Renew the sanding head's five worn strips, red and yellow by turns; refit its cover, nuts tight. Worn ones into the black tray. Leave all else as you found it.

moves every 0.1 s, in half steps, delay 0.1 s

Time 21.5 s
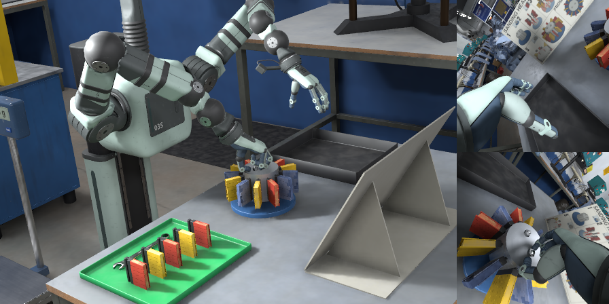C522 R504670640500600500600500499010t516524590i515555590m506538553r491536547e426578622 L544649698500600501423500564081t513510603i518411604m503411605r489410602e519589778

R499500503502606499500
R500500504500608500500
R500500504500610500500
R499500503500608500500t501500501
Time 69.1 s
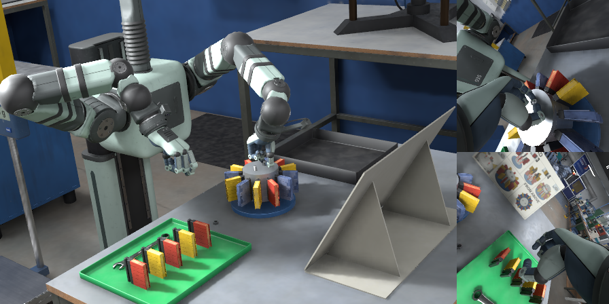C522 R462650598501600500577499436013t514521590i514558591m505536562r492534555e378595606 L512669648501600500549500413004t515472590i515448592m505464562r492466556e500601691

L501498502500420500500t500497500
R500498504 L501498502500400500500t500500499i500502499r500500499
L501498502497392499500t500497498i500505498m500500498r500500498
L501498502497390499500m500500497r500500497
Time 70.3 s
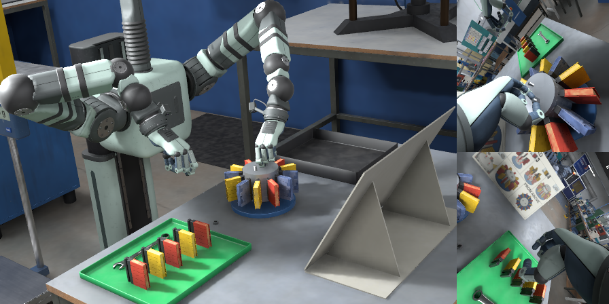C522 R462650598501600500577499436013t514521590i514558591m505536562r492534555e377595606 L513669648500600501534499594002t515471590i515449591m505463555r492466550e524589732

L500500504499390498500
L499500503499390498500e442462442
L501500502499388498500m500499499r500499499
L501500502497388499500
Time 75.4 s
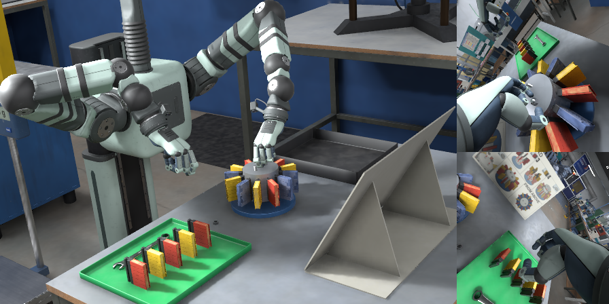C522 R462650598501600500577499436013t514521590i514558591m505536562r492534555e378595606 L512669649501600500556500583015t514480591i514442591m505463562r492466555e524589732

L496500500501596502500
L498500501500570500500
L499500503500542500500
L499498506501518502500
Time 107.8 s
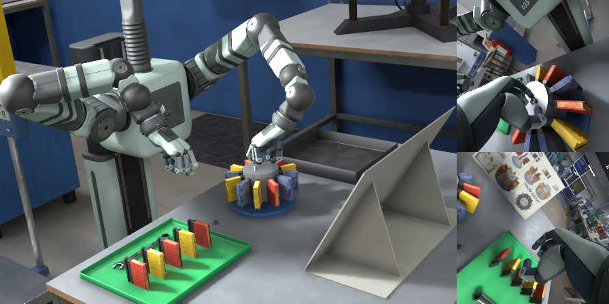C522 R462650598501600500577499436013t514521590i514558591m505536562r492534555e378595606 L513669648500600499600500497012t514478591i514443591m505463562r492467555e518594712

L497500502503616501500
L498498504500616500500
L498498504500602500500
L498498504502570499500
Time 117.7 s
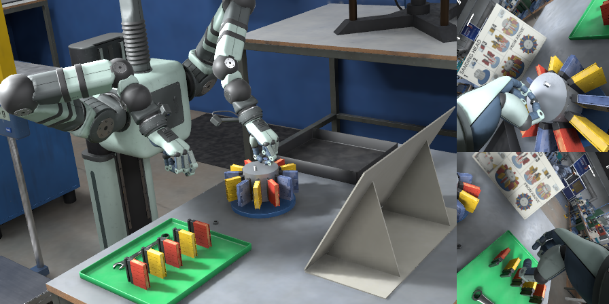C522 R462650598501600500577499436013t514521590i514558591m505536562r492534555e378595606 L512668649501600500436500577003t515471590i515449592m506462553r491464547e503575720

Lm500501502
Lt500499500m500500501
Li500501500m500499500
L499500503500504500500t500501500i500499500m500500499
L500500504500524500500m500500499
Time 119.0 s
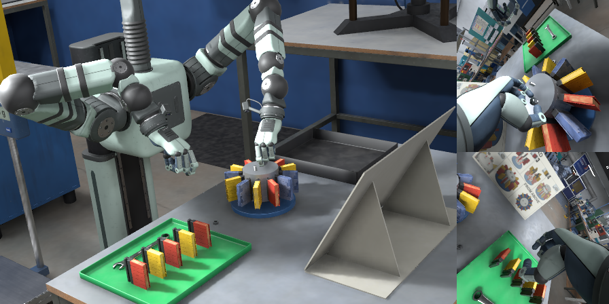C522 R462650598501600500577499436013t514521590i514558591m505536562r492534555e377595605 L512669649500600500540500592011t515476590i514442591m506463555r491465549e522586733

L498500501500606500500t500501501m500500505r500501504
L498498501501606502500r500501503
L498498501501600502500m500500502r500500502
L498498501501578502500
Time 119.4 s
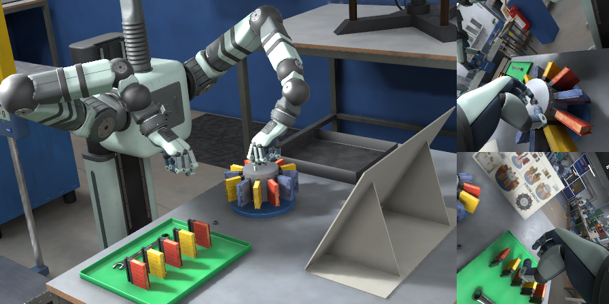C522 R462650598501600500577499436013t514521590i514558591m505536562r492534555e378595606 L513669648501600500593499536012t514478590i514443591m506463561r491466554e520591719

L498498504500550500500m500500501r500500501
L499500506500524500500
hold
hold
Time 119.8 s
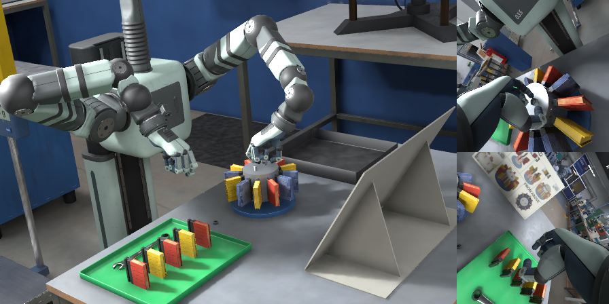C522 R462650598501600500577499436013t514521590i514558591m505536562r492534555e378595606 L512668648500600500600500495012t514478591i514443591m506463562r491466555e517595709

hold
L499498503500492500500t500498500i500501500
L499498503500486500500t500495499i500505500
L499498503500486500500t500496500
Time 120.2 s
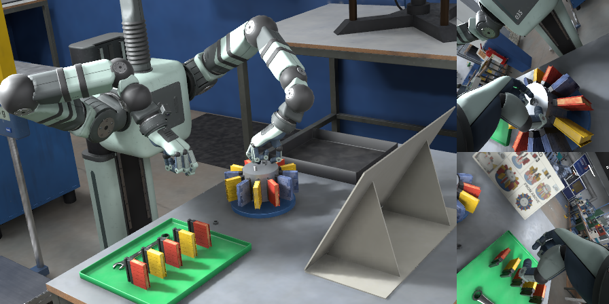C522 R462650598501600500577499436013t514521590i514558591m505536562r492534555e378595606 L512669648500600500600500497012t515477591i514443591m506463562r491466555e517595710

L499498503500490500500t500497500i501505500
L499498503500492500500i501505500
Lt500499500i500499500
L501500502500492500500t500498500i500499500
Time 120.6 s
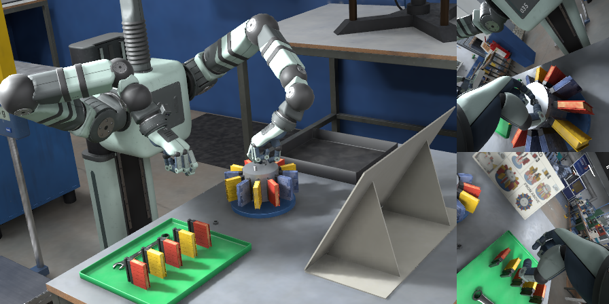C522 R462650598501600500577499436013t514521590i514558591m505536562r492534555e377595606 L512668648500600500600500505005t515473591i515448592m506463562r491466555e518594711

L502500503499484498500t500498500
L500500504499468498500t500497500
L499498506500448500500t500497500
L499498506500424500500t500496500e525488562
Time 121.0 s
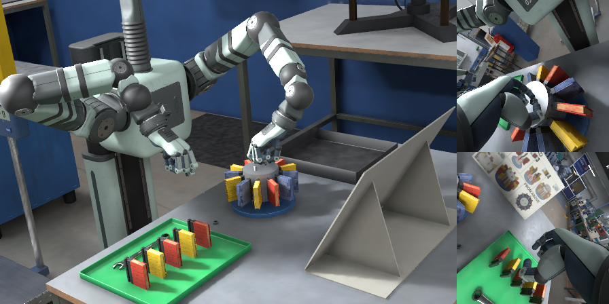C522 R462650598501600500577499436013t514521590i514558591m505536562r492534555e378595606 L512669648501600500598499518004t515471591i515447592m506463562r491466555e519592715

L499498503499408498500t500500499i500503499
L498498504499402498500t501497497i501505497m500500498r500500498
L499498503497402499500t501495496i501508496m500500497
L501498502497400499500i501506497r500500497
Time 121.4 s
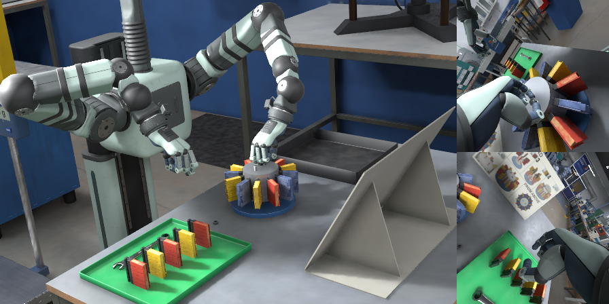C522 R462650598501600500577499436013t514521590i514558591m505536562r492534555e377595606 L512669649500600501568499573002t515470590i515447592m506463562r491466555e523589728

L501498502499400498500m500500497
L501498502499400498500r500500498
L501498502499400498500m500500497r500500498
L502498503499398498500t500497499r500500498e439464446
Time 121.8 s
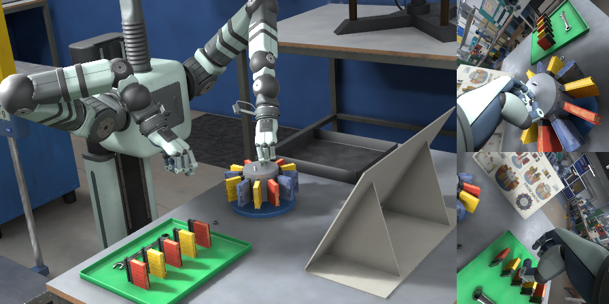C522 R462650598501600500577499436013t514521590i514558591m505536562r492534555e377595606 L511669649500600501501499600000t515469589i515449591m506463558r491466552e518582732

L502498503499398498500i500505499m500500497r500500498
L502498503499400498500r500499498
L502498503499400498500i501505498m500500498r500499498
L500500504499408498500t499496498m500499498
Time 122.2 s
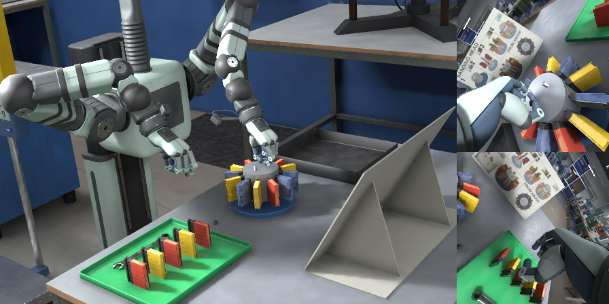C522 R462650598501600500577499436013t514521590i514558591m505536562r492534555e378595606 L511668648500600500433500574000t516469589i515449591m506463555r491466549e503575719

L500500504500420500500t499495498i501506497r500499499
L500500504500438500500
L499500506500456500500
L500498507501476502500
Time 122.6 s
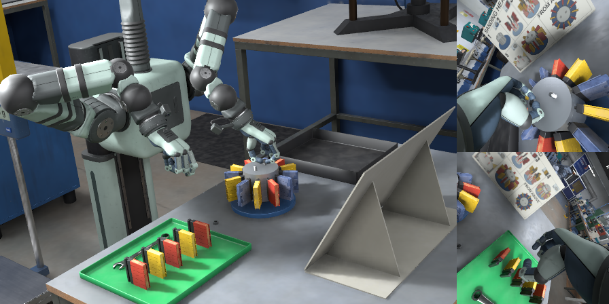C522 R462650598501600500577499436013t514521590i514558591m505536562r492534555e378595606 L511668648501600499403501525000t516469590i515451591m506462553r491465548e490577706

L500496507
L500492507
L500488507
L498484504i500503499r500499499
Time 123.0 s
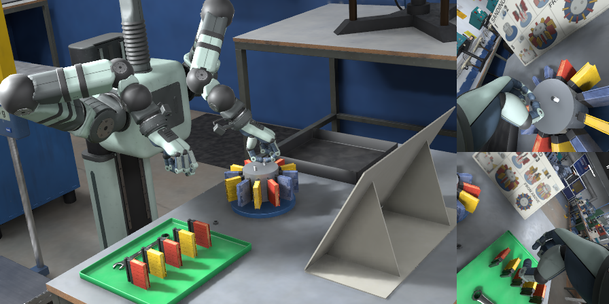C522 R462650598501600500577499436013t514521590i514558591m505536562r492534555e378595606 L512667648500600500401501515000t516468590i515452590m506462553r491465548e488578704

L497482502500500500500t500497499i500502500
L498480501t500497499
L498478501t500501502i500500502m500501510r500502509
Lt500498502i500502502
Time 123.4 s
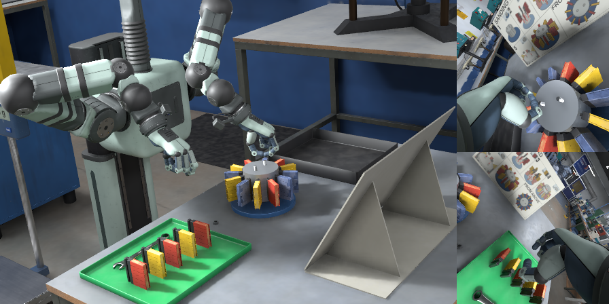C522 R462650598501600500577499436013t514521590i514558591m505536562r492534555e378595606 L511663648501600500401501515000t515465588i516455590m506462553r491464547e487576706

hold
L499498503t500500499i500501500r500500502
Lt500498498i500503498m500500499r500500499
Lt500497498m500500497r500500497
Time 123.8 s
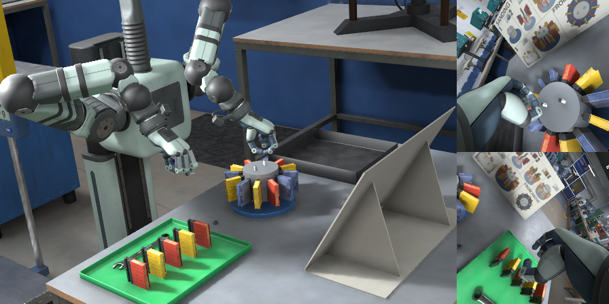C522 R462650598501600500577499436013t514521590i514558591m505536562r492534555e378595606 L511661648500600500401500515000t515465591i516455592m506463562r491466556e487575706

Lm500500498
L501500513498502501500t500499500i500501500r500500499
L502502529498502504500t500506501i499495500m499500501r500500501
L506502553497504507500t500512501i499489500m499500502r500500502
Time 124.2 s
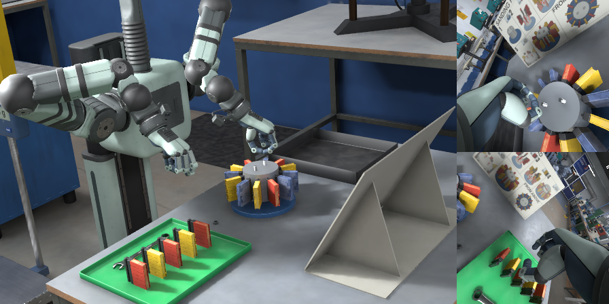C522 R462650598501600500577499436013t514521590i514558591m505536562r492534555e378595606 L511662649500600500401500515000t514465590i516455591m506463560r491466553e487575707

L507502574494506509500t500513501i499488500
L507504586492508510500i499492500m500500501
L508504590493508512500t500504499r500500501
L508506590496508512500t500501499
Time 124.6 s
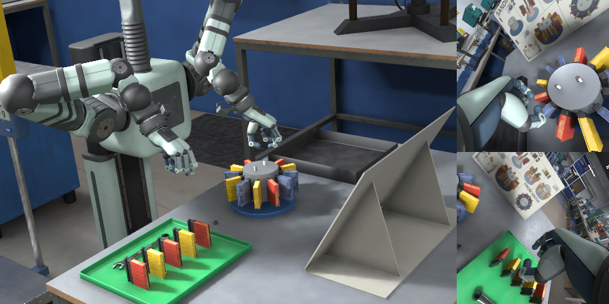C522 R462650598501600500577499436013t514521590i514558591m505536562r492534555e378595606 L513662663494600496402495519011t514477591i515444592m505463562r491466555e496571720

L508506587495506510500
L503524567490504511500
L499550539486502511500
L495570508482502509500
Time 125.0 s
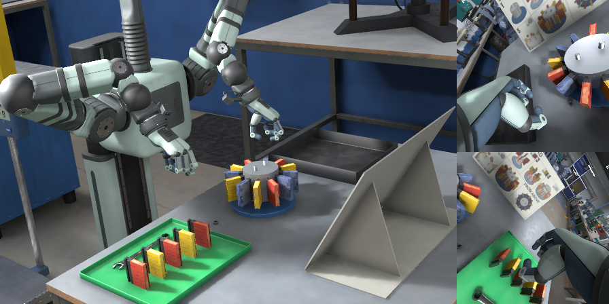C522 R462650598501600500577499436013t514521590i514558591m505536562r492534555e378595605 L513665680485598491404488525013t514478590i514443591m505463562r491466556e506570739

L495576484483500506500e551550453
L494568475484498501500
L492550477485498498500
L493538481487498494500
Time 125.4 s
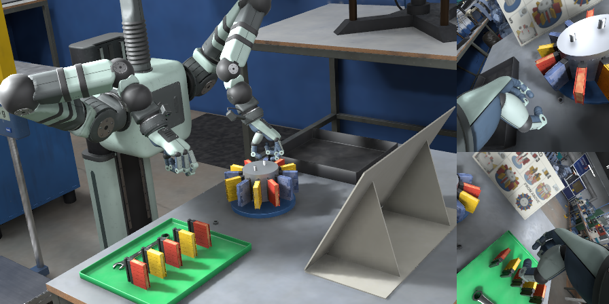C522 R462650598501600500577499436013t514521590i514558591m505536562r492534555e378595605 L513681678481596479404487526013t514478590i514443591m505463562r491466556e515579731

L494536483488498493500
L496530483490500495500
L497522488491500496500
L498512494
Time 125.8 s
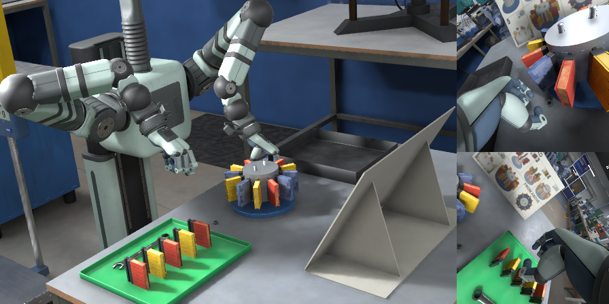C522 R462650598501600500577499436013t514521590i514558591m505536562r492534555e378595606 L511688673485594470404493526013t514478590i514443591m505463562r491466556e515585719

L498504501
L499500503499500498500
hold
hold
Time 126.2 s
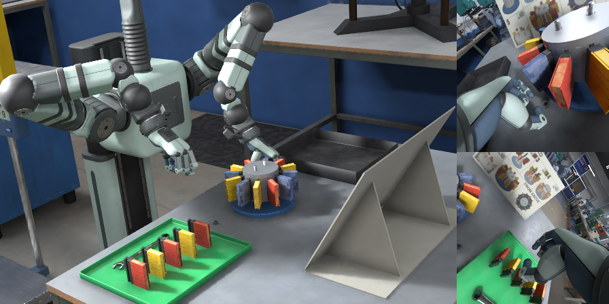C522 R462650598501600500577499436013t514521590i514558591m505536562r492534555e378595606 L511690672486594468404495526013t514478590i514443591m505463562r491466556e515587716

L496504500
L493508500499498498500
L491514496498496497500
L490518495495494496500
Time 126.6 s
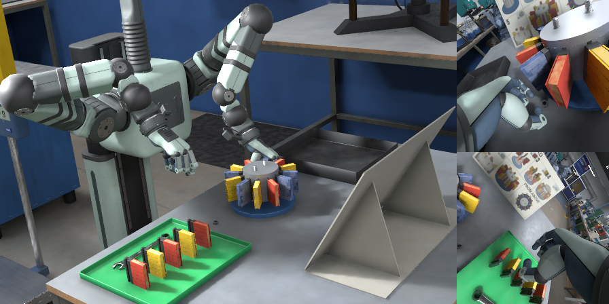C522 R462650598501600500577499436013t514521590i514558591m505536562r492534555e378595606 L511691672487594468403495525013t514478590i514443591m505463562r491466556e514587713

L491520494
L496516493
L500510496
L499508498
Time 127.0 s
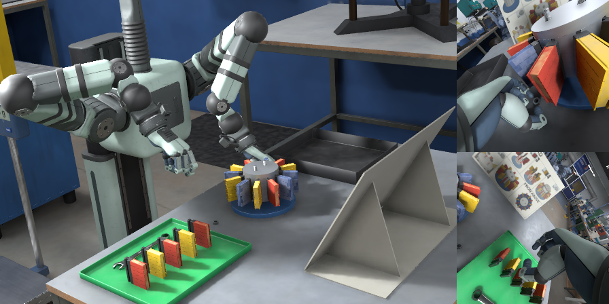C522 R462650598501600500577499436013t514521590i514558591m505536562r492534555e378595606 L509695670489593466403497523013t514478590i514443591m505463562r491466556e510591706

hold
hold
hold
Lt500497501i500502501
Lt500496501i500504501
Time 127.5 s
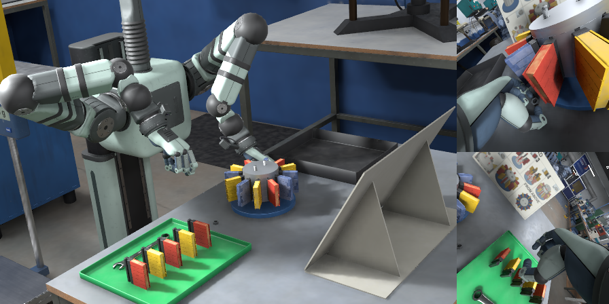C522 R462650598501600500577499436013t514521590i514558591m505536562r492534555e378595605 L509696670490593466403498523012t514478590i514443591m505463562r491466556e510592705

hold
Lt500497500i500504501
Li501504501
Lt500498500i501504500
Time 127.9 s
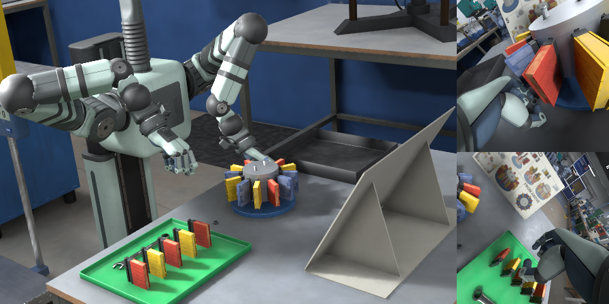C522 R462650598501600500577499436013t514521590i514558591m505536562r492534555e378595605 L509695669490593465403498523007t515475590i515447591m505463562r491466556e510592705

Lt500498500i501504500
Lt500497500i500504500
Lt500501500i500501500
Lt500498499i500503499m500500498r500500498
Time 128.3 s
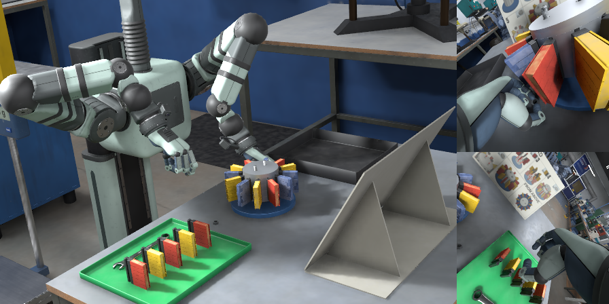C522 R462650598501600500577499436013t514521590i514558591m505536562r492534555e378595605 L509695669490593465403498523004t515473590i516450591m505463562r491466556e510592705

Lt500496497i500505497m500500497
Lt500495498r500500497
Lt500494498i501506498m500500497
Lr500500498
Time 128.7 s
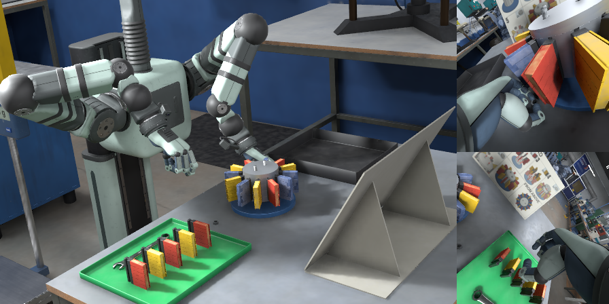C522 R462650598501600500577499436013t514521590i514558591m505536562r492534555e378595606 L509696669490593465403498523003t515473589i515451590m505463559r491466553e510592705

Lm500500497r500500498
Lr500500498
hold
Lm500500498r500499498
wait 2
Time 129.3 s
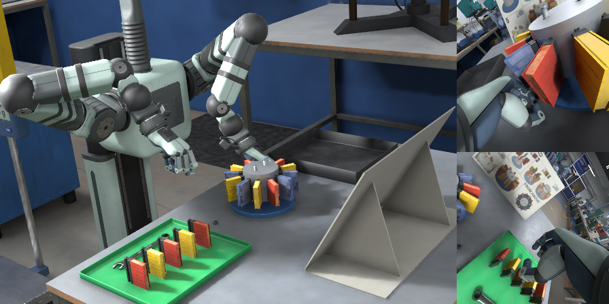C522 R462650598501600500577499436013t514521590i514558591m505536562r492534555e378595606 L509696669490593465403498523003t515473590i515451591m505463555r491465549e510592705

Li500504498m500500498r500501501
hold
Li501504498m500500499
Lr500501501
Lt500495498
Li500504499r500501501
Lr500501501
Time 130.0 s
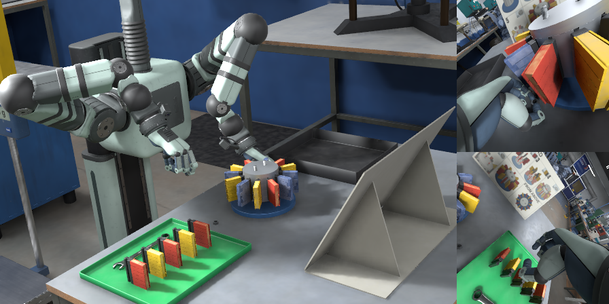C522 R462650598501600500577499436013t514521590i514558591m505536562r492534555e378595606 L509696669490593465403498523003t515472590i516450591m505463553r491467551e510592705

hold
Li501504499r500501501
hold
Li500503499r500501501
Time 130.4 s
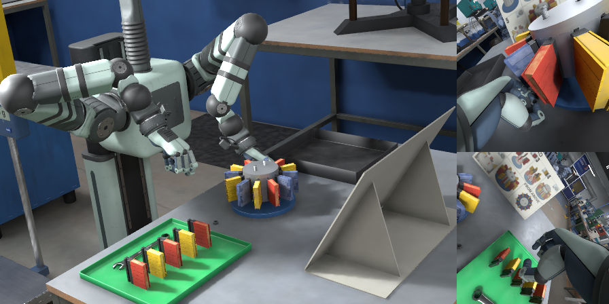C522 R462650598501600500577499436013t514521590i514558591m505536562r492534555e378595606 L509696669490593465403498523003t515472590i515450591m505463553r491468552e510592705

Li500503499
Lr500501501
hold
Lr501502502
L502496506r501502502
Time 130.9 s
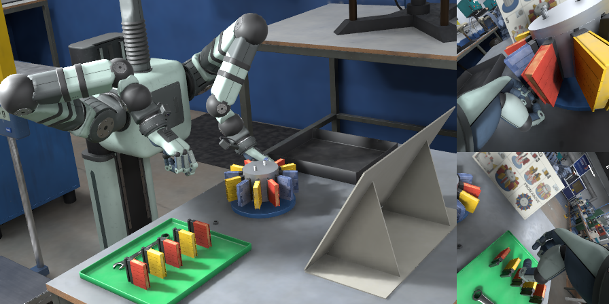C522 R462650598501600500577499436013t514521590i514558591m505536562r492534555e378595606 L509696669490593465403498523003t515472590i515450591m505463553r491469553e510592705

L505490511r500502502
L520484520r500502502
L537482528
L550488534e558500584
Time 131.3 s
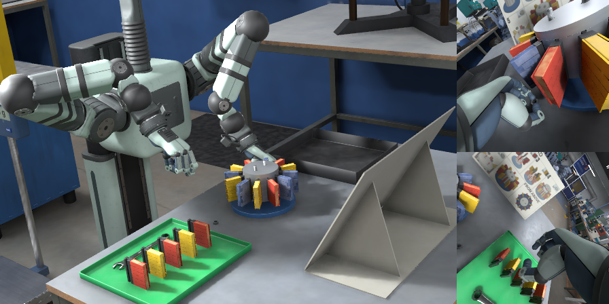C522 R462650598501600500577499436013t514521590i514558591m505536562r492534555e378595606 L511694671490593466403498523003t515472590i515450591m505463553r492472556e512590709

L555496538e564512592
L547508532
L533514522
L516514511
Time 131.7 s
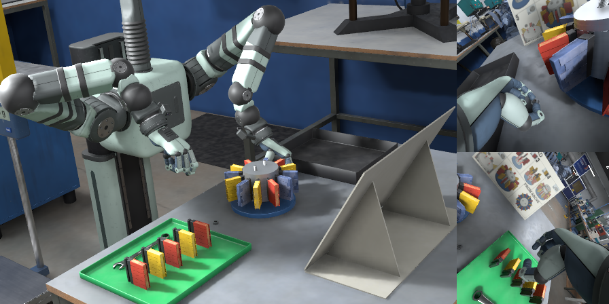C522 R462650598501600500577499436013t514521590i514558591m505536562r492534555e378595606 L522693678489593466403497523003t515472590i515450591m505463553r492473557e524591726

L505510504
hold
L498502501
hold
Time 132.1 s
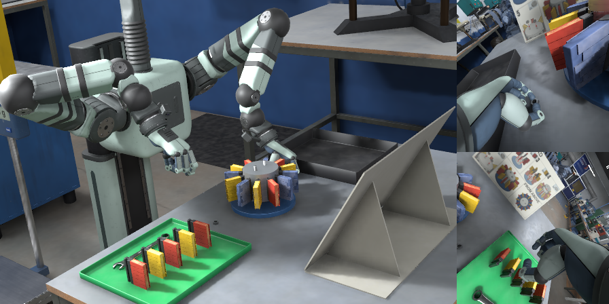C522 R462650598501600500577499436013t514521590i514558591m505536562r492534555e378595605 L524696679489593466403497523003t515472590i515450591m505463553r492473557e527594729

hold
Lt500497498i500503499
Lt500499500i500501500
Lt500501500i500499500
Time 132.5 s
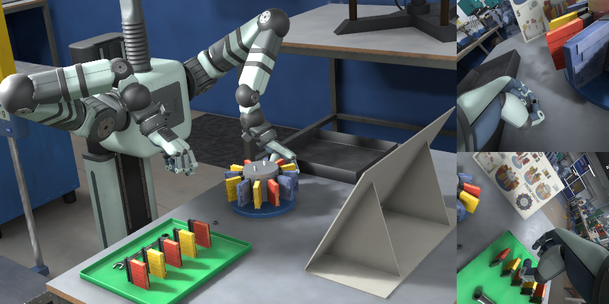C522 R462650598501600500577499436013t514521590i514558591m505536562r492534555e378595605 L525696679490593466403498523003t514472589i515450591m505463553r492473557e527594728

hold
Lt500501500i500498500
Lt500501500
Lt500503500i499496500
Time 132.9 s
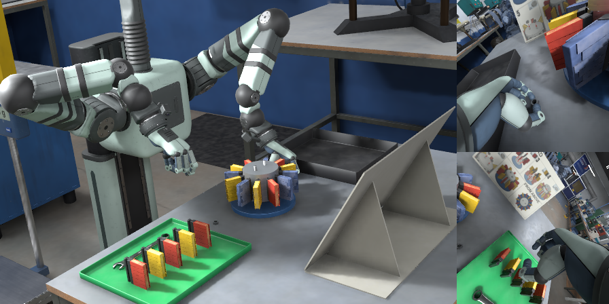C522 R462650598501600500577499436013t514521590i514558591m505536562r492534555e378595605 L524696679490593466403498523005t515473590i515449591m505463553r492473557e527594728

Lt500507501i499493501m500500503r500498500
Lt499508501i498492501m500500505r500497500
Li499492501m500501506r500495499
Li499494501m500500505r500497500
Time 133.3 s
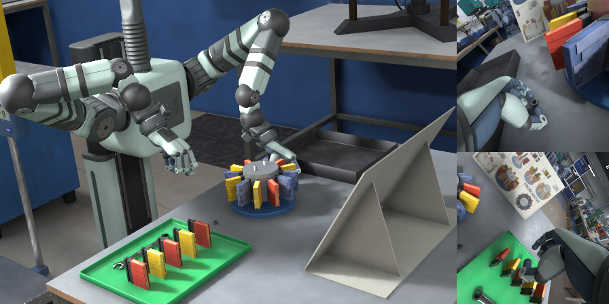C522 R462650598501600500577499436013t514521590i514558591m505536562r492534555e378595605 L524696679490593466403498523014t514480590i514443591m505463557r492470556e527594728

Lt500501501i500497502m500500505r500497500
Lt500498500i500502500m500499503r500498500
Lt500492498i501508498m500500499r500499498
L501500502t501487495i502513495m500500497r500500497
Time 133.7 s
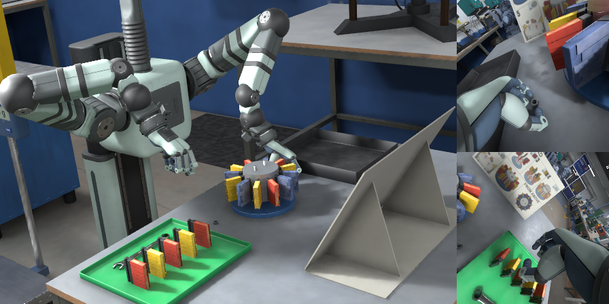C522 R462650598501600500577499436013t514521590i514558591m505536562r492534555e378595605 L524696679490593466403498523015t514480590i514442591m505463562r492466556e527594728

L501492502t501487496i502511496
L498480501503500501500t500505502i499494503m500500502r500500501
L497456499518500498500t499508503i498492504m500500502
L500434500535502495500i498492503m500500502
